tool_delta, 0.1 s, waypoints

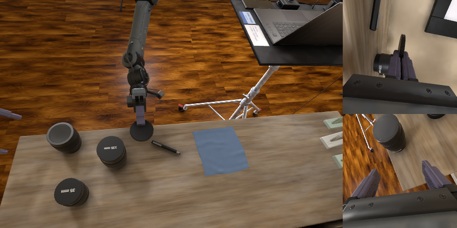R -426 549 229, 63 77 10, -10 20 -97, 94. L -47 595 309, 14 0 -99, 0 -100 0, 7. Camera 1515, 9 86 51, 99 -10 0

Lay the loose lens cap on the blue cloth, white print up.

R500500499 L503504502500499500493
